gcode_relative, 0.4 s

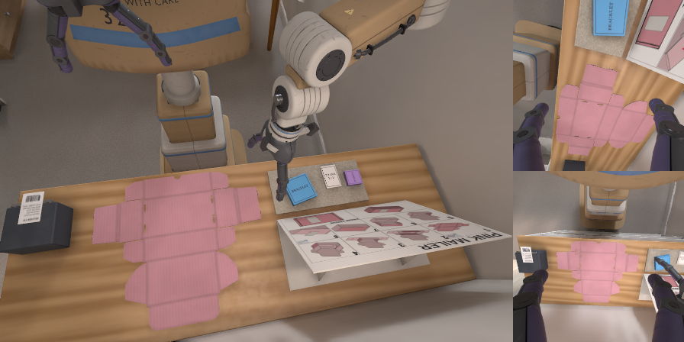R 281 -38 439, 0 0 -100, 0 100 0, 126, tips 0 -74 146, 0 74 147. L 397 200 209, 8 -14 -99, 96 29 4, 126, tips 0 75 146, 0 -74 147. Base. Camera 618 104 754, -37 13 -92, 16 98 7

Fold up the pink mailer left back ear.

T2 G91 G1 X-9.9 Y-25.2 Z-27.0 A-7.5 B6.1 C31.7 S126.1
